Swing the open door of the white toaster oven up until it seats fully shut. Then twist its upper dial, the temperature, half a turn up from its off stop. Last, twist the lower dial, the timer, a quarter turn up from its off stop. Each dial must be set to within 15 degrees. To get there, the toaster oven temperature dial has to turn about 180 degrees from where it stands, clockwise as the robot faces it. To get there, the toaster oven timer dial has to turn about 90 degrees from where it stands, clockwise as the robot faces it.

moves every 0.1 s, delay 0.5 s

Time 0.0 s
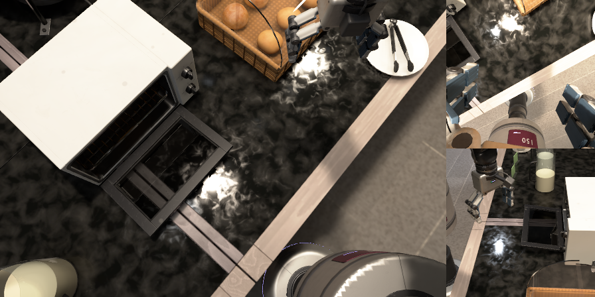C574 R547632336500600500600500507120e567543261

hold
R499503498502496500500
R497508494504491500500
R495514490507484500500
R492520486510477499500
R491524484513472498500
R490526482513470498500
R490527482513470498500
R489529482513470498500
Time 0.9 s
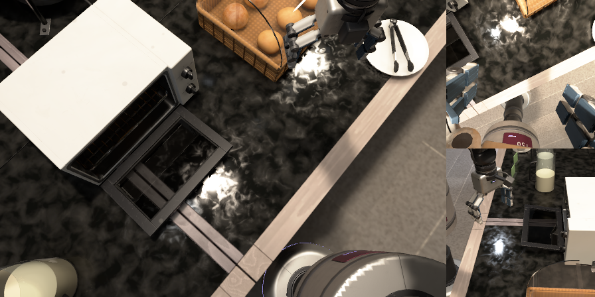C574 R546636334500600506598499520120e567541257

R488530482513470497500
R488531482512470496500
R486533483512470496500
R485535483512470497500
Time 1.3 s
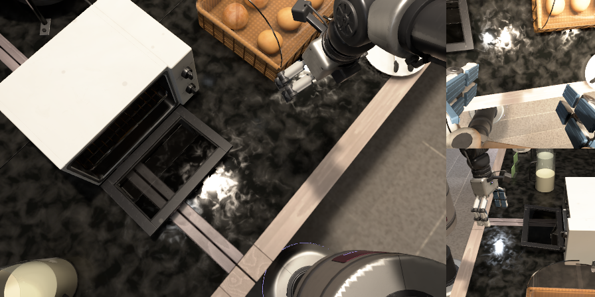C574 R542647327496597523581489558120e567536249

R483538482512470497500
R481539482512470496500
R479541483512470496500
R478539486512470497500
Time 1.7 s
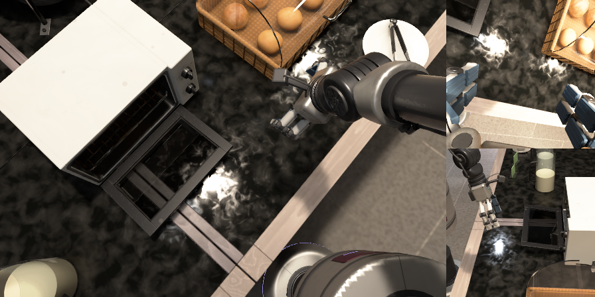C574 R537660319487592537547472584120e564537249

R477538489514470499500
R475540492516471500500
R470541497518474502500
R464542502520476505500
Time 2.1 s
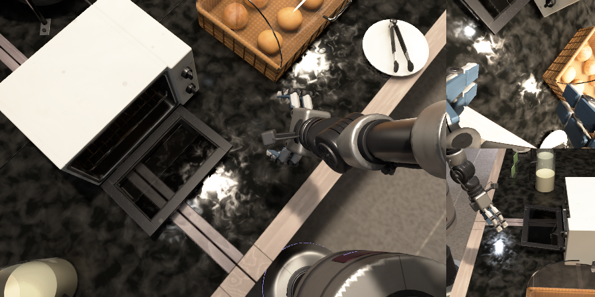C574 R529677312473586544505455589120e558544259

R459541509522480506500
R456537517522485506500
R458529522519490505500
R463522523514494503500
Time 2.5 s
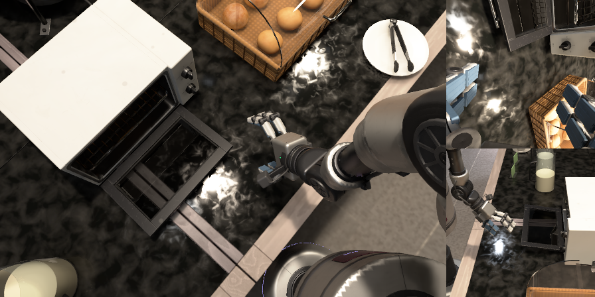C574 R518694308455575548470436571120e549563274

R473513521508497502500
R481507517
R489503511
R495501505
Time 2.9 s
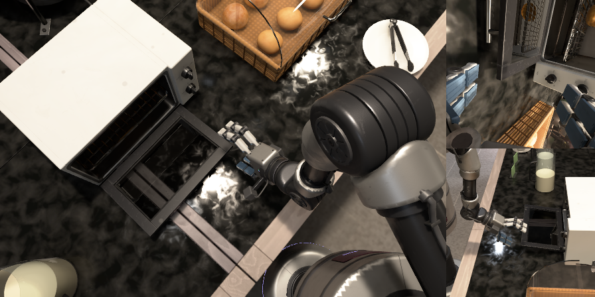C574 R501709313437555555462417540120e538592283

hold
hold
R500493501
R500486501501500501500
